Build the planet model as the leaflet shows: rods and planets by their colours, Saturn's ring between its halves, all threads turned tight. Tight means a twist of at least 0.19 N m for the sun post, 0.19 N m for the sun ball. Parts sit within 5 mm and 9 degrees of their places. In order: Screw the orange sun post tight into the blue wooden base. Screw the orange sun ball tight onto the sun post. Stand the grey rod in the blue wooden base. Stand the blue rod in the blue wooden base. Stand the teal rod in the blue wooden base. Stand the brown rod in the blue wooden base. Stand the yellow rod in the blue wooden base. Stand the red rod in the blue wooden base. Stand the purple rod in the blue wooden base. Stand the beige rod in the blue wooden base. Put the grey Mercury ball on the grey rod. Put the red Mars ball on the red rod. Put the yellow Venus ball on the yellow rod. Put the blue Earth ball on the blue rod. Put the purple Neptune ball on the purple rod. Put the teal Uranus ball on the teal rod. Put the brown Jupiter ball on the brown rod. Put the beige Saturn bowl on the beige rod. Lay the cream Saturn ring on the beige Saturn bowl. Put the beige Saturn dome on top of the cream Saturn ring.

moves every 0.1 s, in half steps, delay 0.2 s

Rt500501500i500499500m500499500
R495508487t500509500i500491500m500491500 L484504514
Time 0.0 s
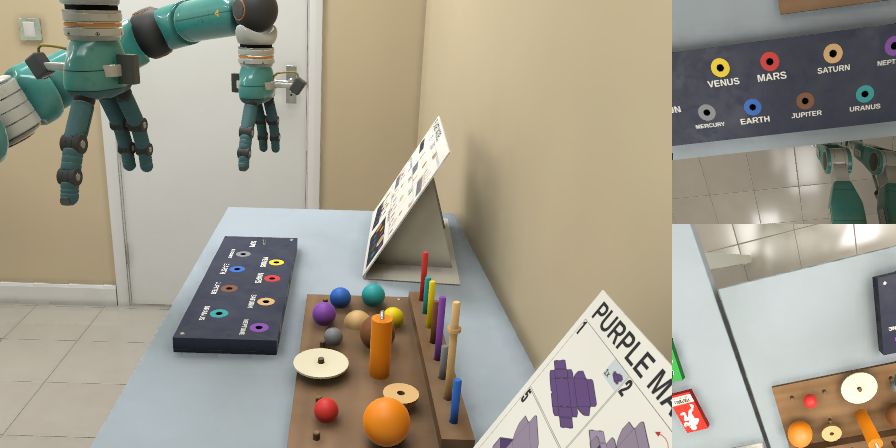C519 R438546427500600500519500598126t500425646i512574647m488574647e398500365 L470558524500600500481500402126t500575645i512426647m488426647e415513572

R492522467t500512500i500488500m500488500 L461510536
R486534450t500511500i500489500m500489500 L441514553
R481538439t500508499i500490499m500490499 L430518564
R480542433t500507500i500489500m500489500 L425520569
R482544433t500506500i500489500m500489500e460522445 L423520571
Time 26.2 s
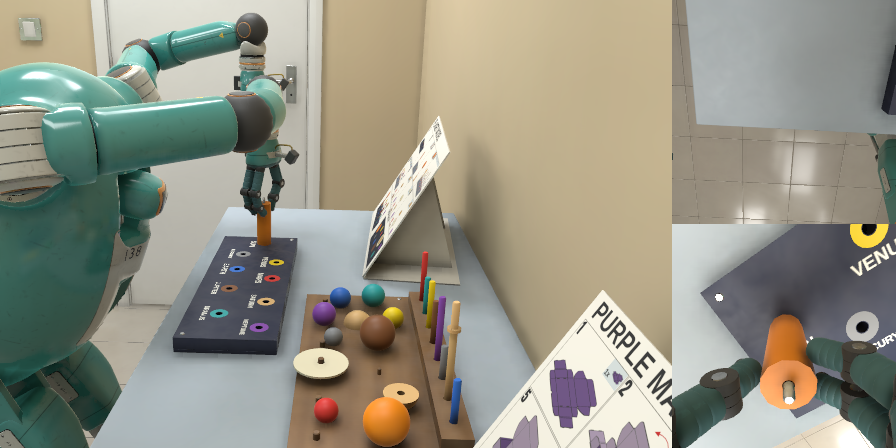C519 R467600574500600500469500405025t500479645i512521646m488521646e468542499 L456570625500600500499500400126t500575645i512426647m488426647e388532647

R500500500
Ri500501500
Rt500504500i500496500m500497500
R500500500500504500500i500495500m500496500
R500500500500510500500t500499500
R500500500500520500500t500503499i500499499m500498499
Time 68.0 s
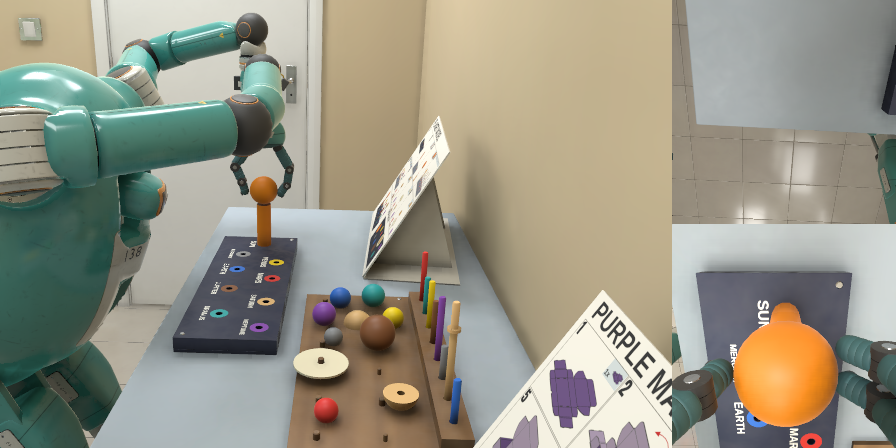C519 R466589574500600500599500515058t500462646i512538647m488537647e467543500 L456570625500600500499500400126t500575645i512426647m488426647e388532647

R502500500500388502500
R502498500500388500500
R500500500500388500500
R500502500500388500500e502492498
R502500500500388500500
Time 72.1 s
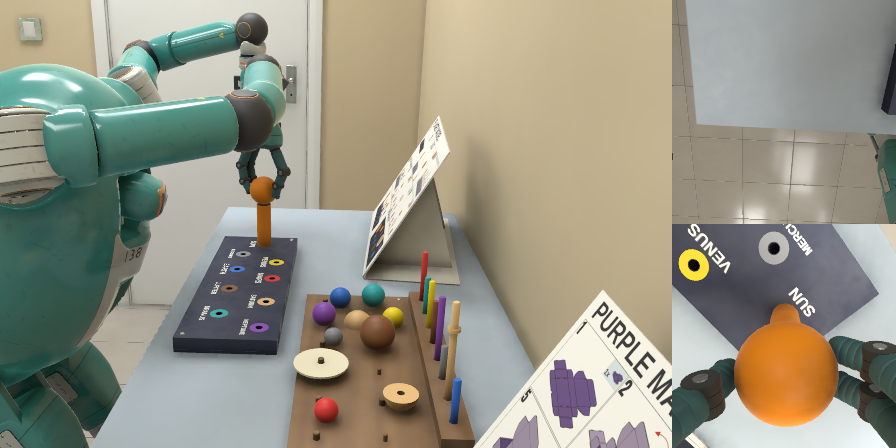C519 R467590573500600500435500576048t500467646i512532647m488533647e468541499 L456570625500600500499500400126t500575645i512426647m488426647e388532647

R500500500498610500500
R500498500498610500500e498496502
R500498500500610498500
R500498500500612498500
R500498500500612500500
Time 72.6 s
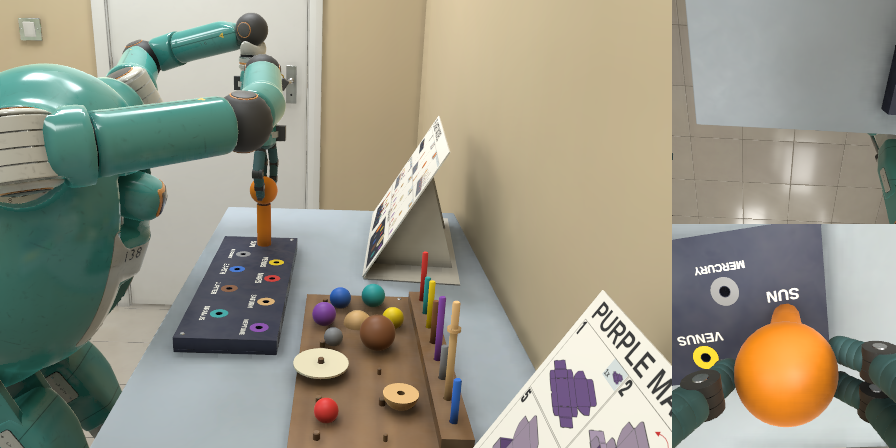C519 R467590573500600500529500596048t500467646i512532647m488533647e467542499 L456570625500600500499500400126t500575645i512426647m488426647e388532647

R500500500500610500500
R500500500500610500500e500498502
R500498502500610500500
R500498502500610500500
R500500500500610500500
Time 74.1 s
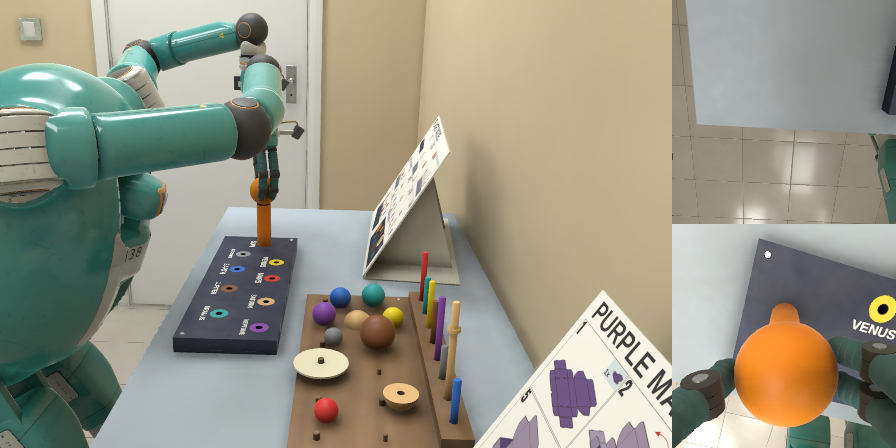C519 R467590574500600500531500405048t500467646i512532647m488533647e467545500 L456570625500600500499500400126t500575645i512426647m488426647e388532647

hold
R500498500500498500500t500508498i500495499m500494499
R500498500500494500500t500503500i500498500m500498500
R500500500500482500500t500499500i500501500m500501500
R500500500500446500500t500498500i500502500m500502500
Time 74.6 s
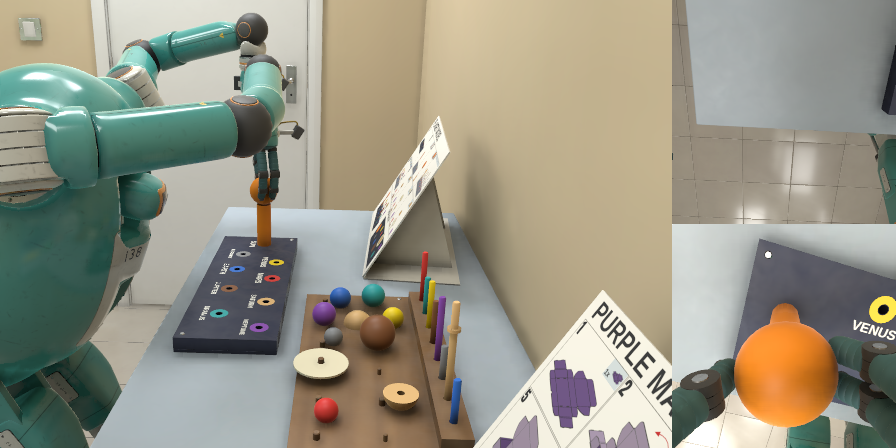C519 R467590574500600500532500405048t500467646i512532647m488533647e467544500 L456570625500600500499500400126t500575645i512426647m488426647e388532647

R498500500500410500500t500497500i500503500m500503500
R498500500500392500500t500497500i500504500m500504500
R498500498500388500500t500497500m500503500
R500500498500388500500e502492498
R502500498500388502500
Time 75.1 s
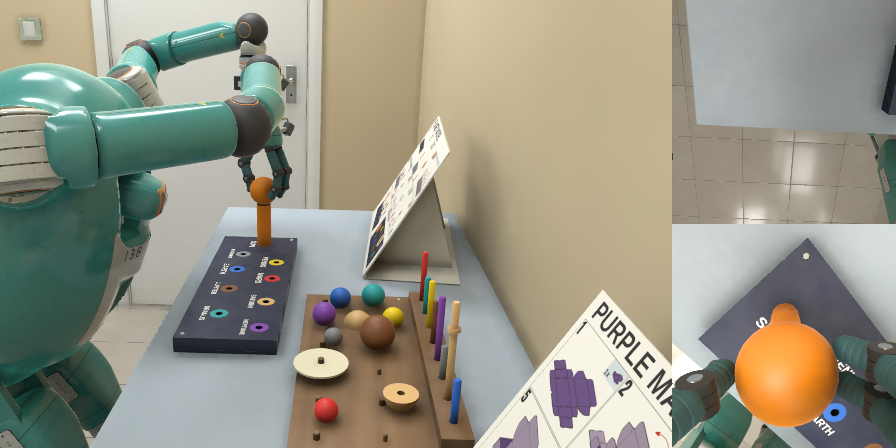C519 R466590574500600500589500455056t500463646i512536647m488537647e467544500 L456570625500600500499500400126t500575645i512426647m488426647e388532647

R500498500500386502500
R500500500500388500500
R500500498500388500500
R502500498500388500500e502492496
R502500500500388500500
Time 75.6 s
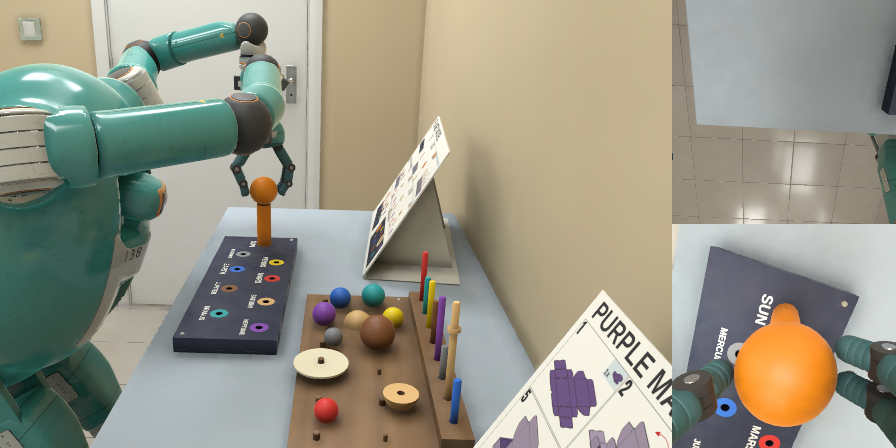C519 R466590574500600500589500545058t500462646i512537647m488537647e467543500 L456570625500600500499500400126t500575645i512426647m488426647e388532647

R502500500500386500500
R500500500500386502500
R500500500500388502500
R502500500500388500500e500492498
R502500500500388500500
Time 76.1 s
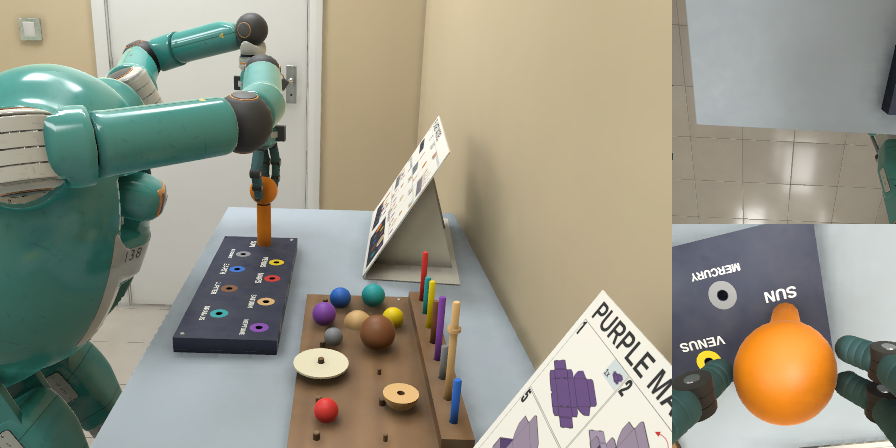C519 R467590573500600500496500600058t500462646i512537647m488537647e467542499 L456570625500600500499500400126t500575645i512426647m488426647e388532647

R502498500500388500500
R500500502500388500500
R500500502500388500500
R500500502500386500500e500494500
R500500502500388500500
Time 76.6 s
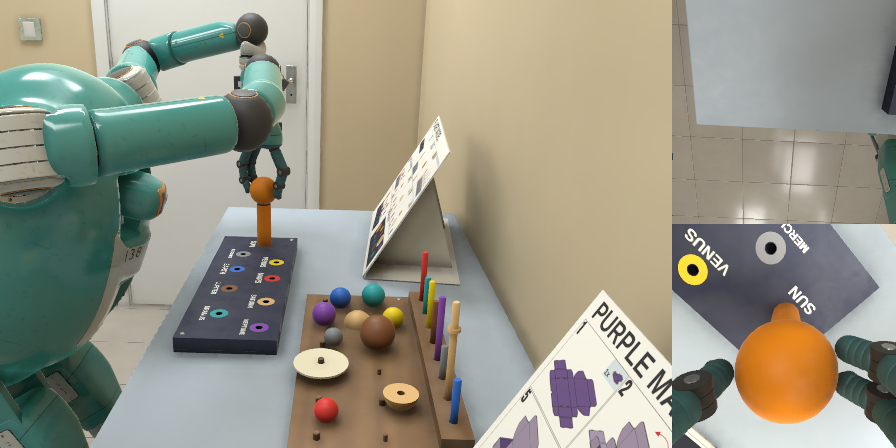C519 R467590574501600500418500557058t500462646i512537647m488537647e467541499 L456570625500600500499500400126t500575645i512426647m488426647e388532647

R500500500500388500500
R500500500500388502500
R500500500500386502500
R498500502500388500500e498494500
R498500502500388500500
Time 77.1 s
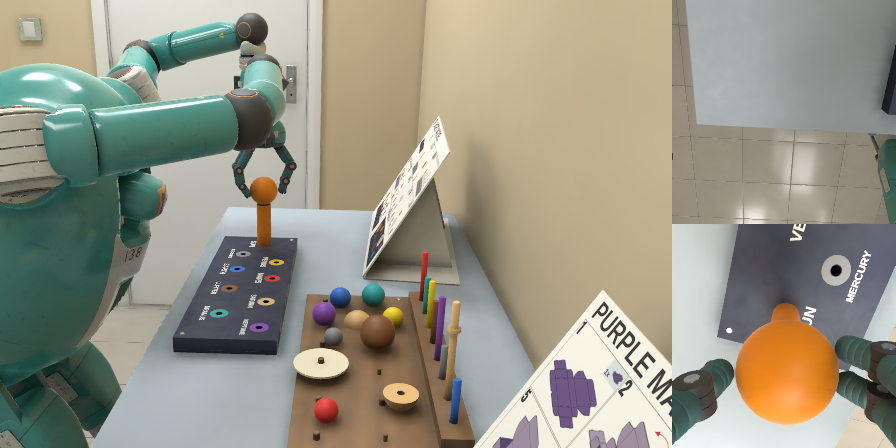C519 R467589574500600500409500458058t500462646i512537647m488537647e467541499 L456570625500600500499500400126t500575645i512426647m488426647e388532647

R500500500500386500500
R500502500500394500500
R500500500500434500500
R498500500500476500500
hold
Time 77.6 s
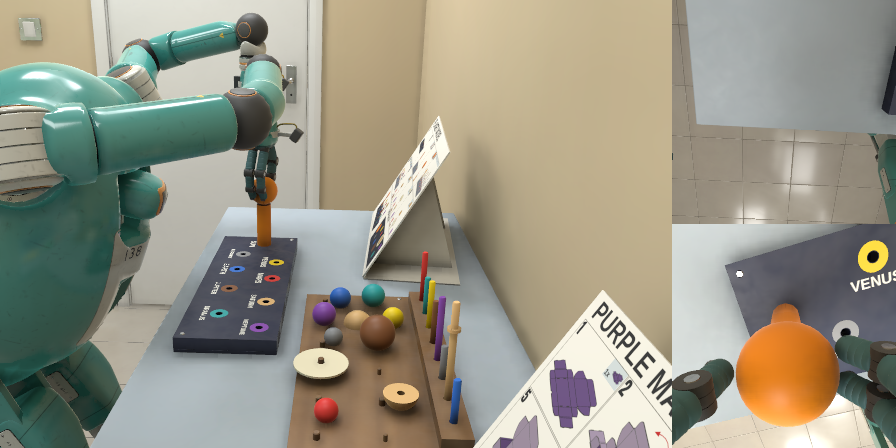C519 R467590574500600500487500401058t500462646i512537647m488537647e467541500 L456570625500600500499500400126t500575645i512426647m488426647e388532647

hold
R502500500500504500500t500504500i500496500m500496500
R502500500500510500500t500505500i500495500m500495500
R500500500500520500500t500505500i500495500m500495500
R500500500500534500500t500505500i500495500m500499500
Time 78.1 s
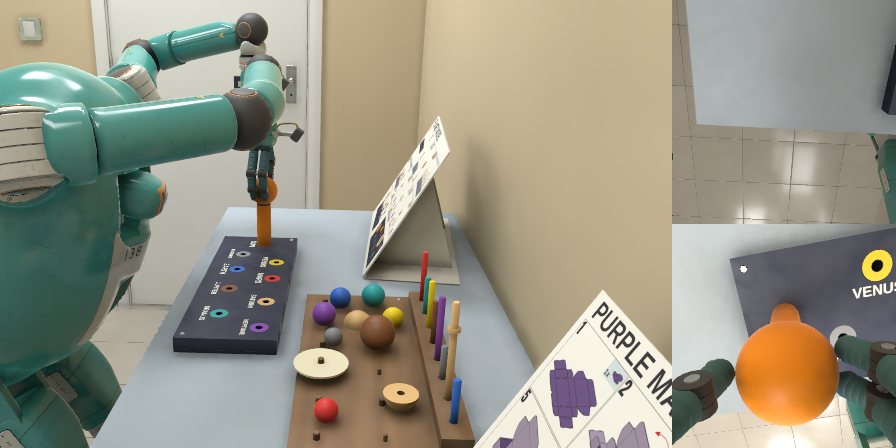C519 R467590574500600500486500401056t500463646i512536647m488536647e467541499 L456570625500600500499500400126t500575645i512426647m488426647e388532647

R500500500500564500500t500503499i500498499m500498499e502494498
R500500500500592500500t500506499i500495499m500495499
R500500500500606500500t500509497i500493498m500492498
R502498500500610500500t500509498i500493499
R500498500500612500500t500510498i500491499m500491499
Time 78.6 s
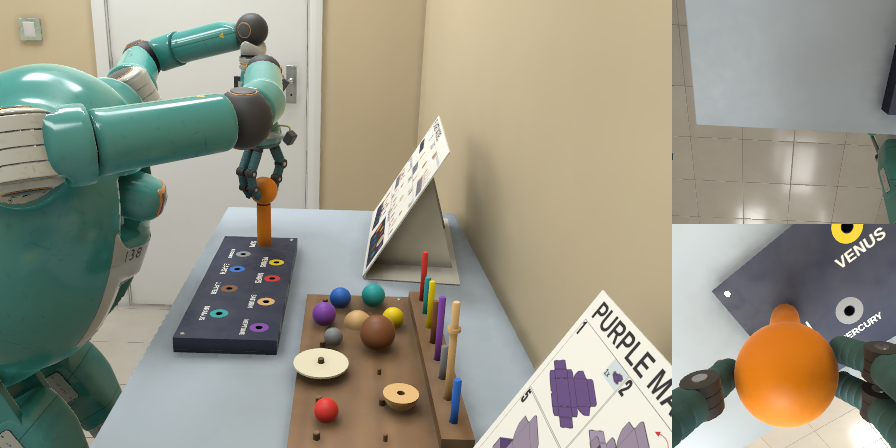C519 R467590574500600500429500430049t500467645i512533647m488534646e467541499 L456570625500600500499500400126t500575645i512426647m488426647e388532647

R500498500500612500500e500496500
R500498500500610498500
R500498500500610498500m500492499
R500500500500612500500
R502500500500612500500
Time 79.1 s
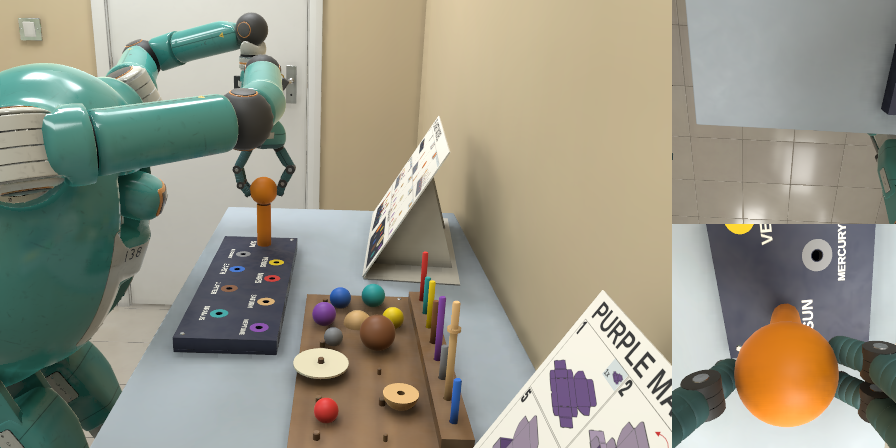C519 R467590573501600500403500523048t500467645i512532647m488533647e468541499 L456570625500600500499500400126t500575645i512426647m488426647e388532647

R502498500500610500500e500496500
R500498500500610500500
R500500500500612500500
R500500500500610500500
R500498500498610498500e498496502
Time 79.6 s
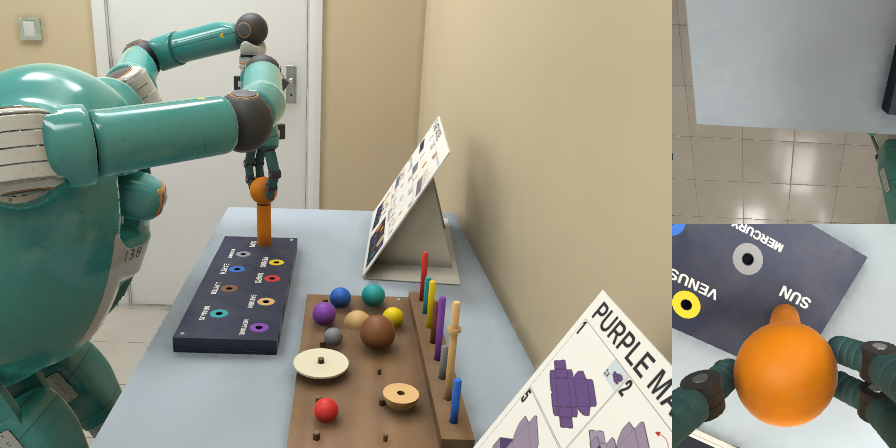C519 R467590573500600500459500591048t500467645i512532647m488532647e468541499 L456570625500600500499500400126t500575645i512426647m488426647e388532647

R500498500498612500500
R500500500500612500500
R500500500500610500500
R500498500500610500500e500498500
R500500500500610500500
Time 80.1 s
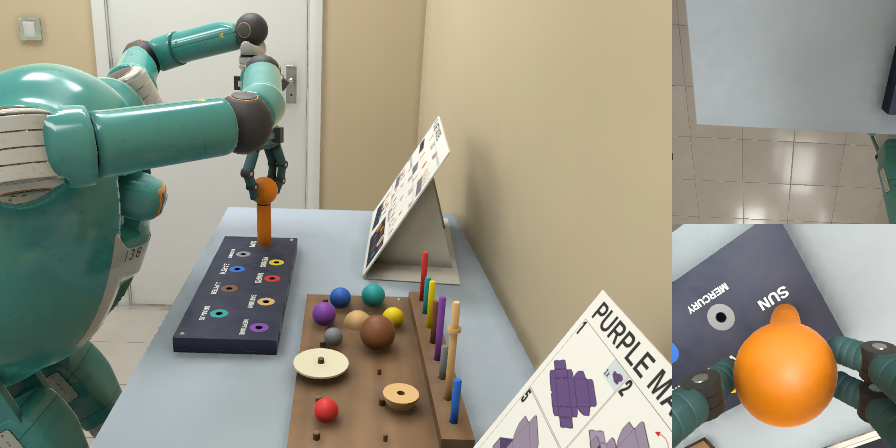C519 R467590573500600500564500576048t500467646i512532647m488532647e467543499 L456570625500600500499500400126t500575645i512426647m488426647e388532647

R500500500498610500500
R500498500498610500500
R500500500500612500500
R500500502500612498500e498500500
R500498502500610500500
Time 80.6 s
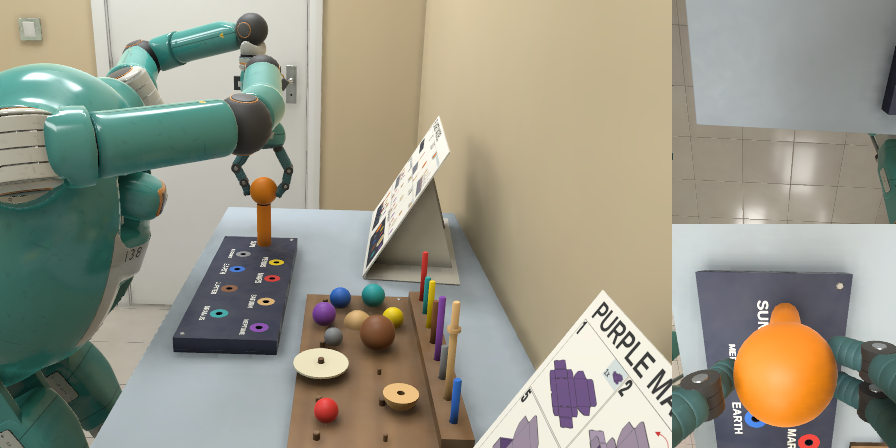C519 R467590574500600499600500496048t500467646i512532647m488532647e467543500 L456570625500600500499500400126t500575645i512426647m488426647e388532647

R500500502500610500500
R500500500500610500500
R500500500500604500500e502498500
R500500500500566500500
hold
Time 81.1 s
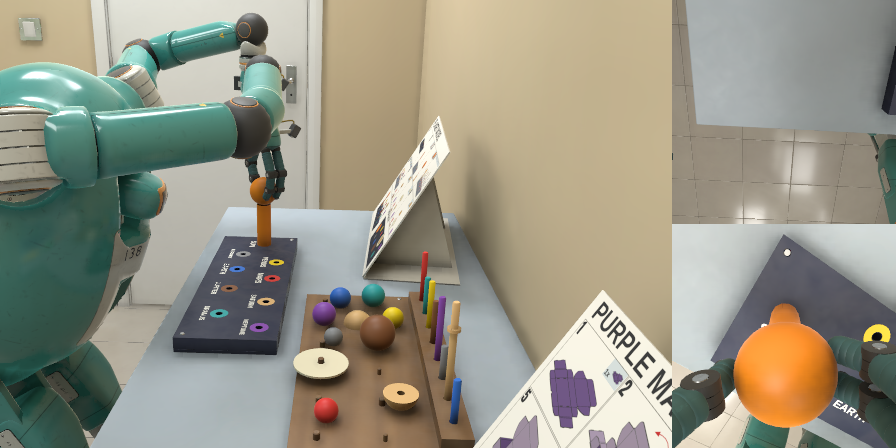C519 R467590574499600500542500409048t500467645i512532647m488532647e467544500 L456570625500600500499500400126t500575645i512426647m488426647e388532647

R500498502500504500500
hold
hold
R500500500500494500500t500508499i500494499m500494499
R500500500500482500500t500503500i500498500m500498500
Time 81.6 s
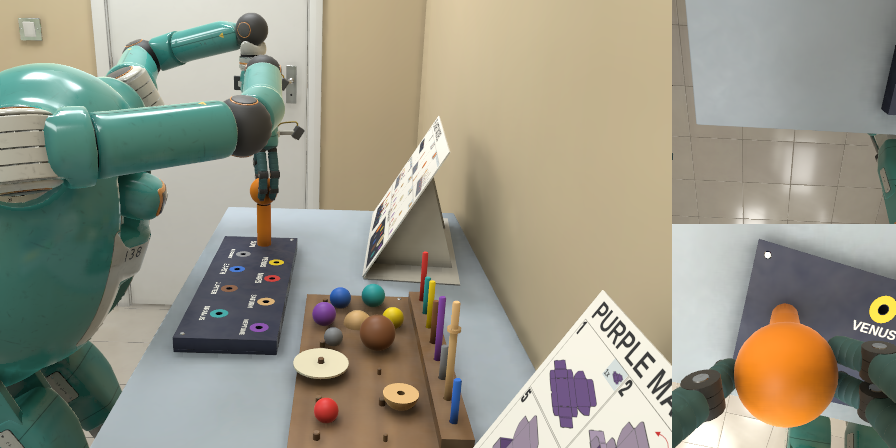C519 R467590574499600500531500405048t500467646i512532647m488533647e467544500 L456570625500600500499500400126t500575645i512426647m488426647e388532647

R498500500500450500500t500499500i500501500m500501500
R498500500500416500500t500498500i500502500m500502500
R500500500500400500500t500497500i500503500m500503500
R500500498500396500500t500496500i500504500m500504500
R500500498500396500500i500503500m500503500
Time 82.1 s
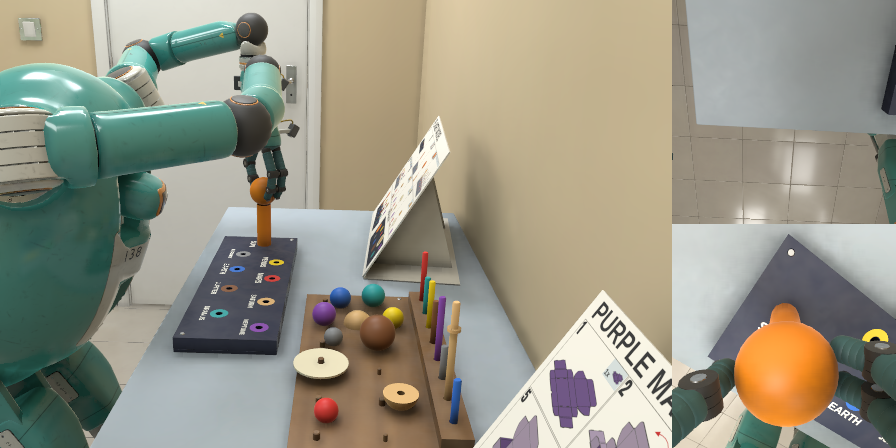C519 R466590574500600500576500435052t500465646i512534647m488535647e467544500 L456570625500600500499500400126t500575645i512426647m488426647e388532647

R500500498500396502500e502492496
R500500500500396502500
R500500498500396500500
R500500498500396500500
R502500498500396500500
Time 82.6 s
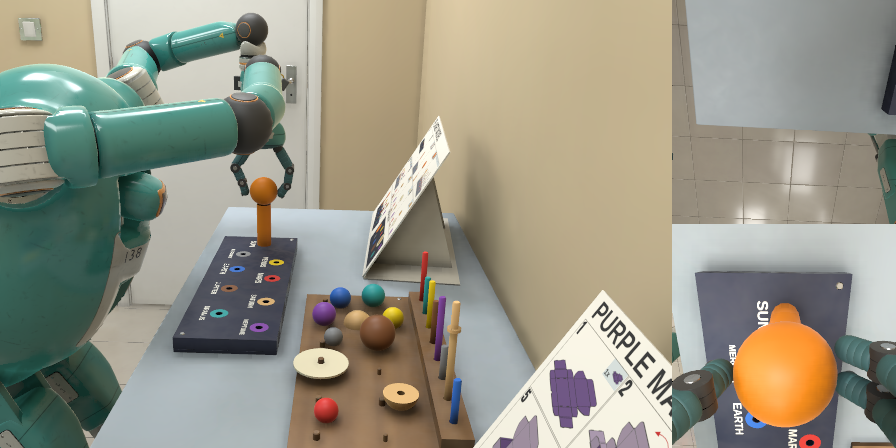C519 R466590574500600499599500515058t500462646i512537647m488537647e467543500 L456570625500600500499500400126t500575645i512426647m488426647e388532647

R502500500500396500500
R500500500500396500500e500492498
R500500500500396502500
R502498500500396502500
R502500500500396500500
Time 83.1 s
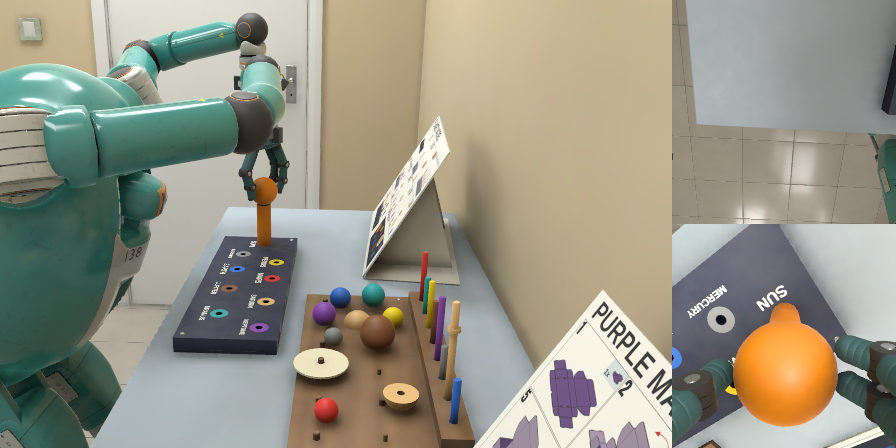C519 R467590573501600500545500590058t500462646i512537647m488537647e467542499 L456570625500600500499500400126t500575645i512426647m488426647e388532647

R502500500500396500500
R500500500500396500500e500494498
R500500502500396500500
R502500502500396500500
R502502500500396500500
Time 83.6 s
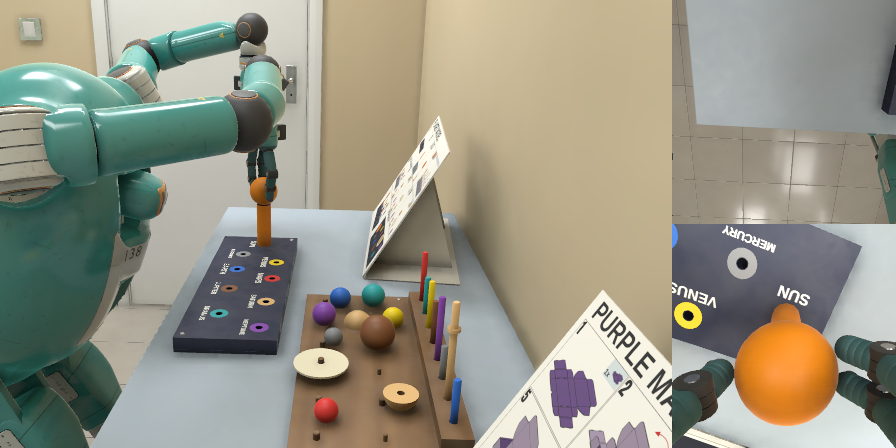C519 R467590573501600500453500588058t500462646i512537647m488537647e467542499 L456570625500600500499500400126t500575645i512426647m488426647e388532647

R500500500500396500500
R500498500500396500500
R500500502500396502500e500492500
R500500502500402502500
R500500500500438500500
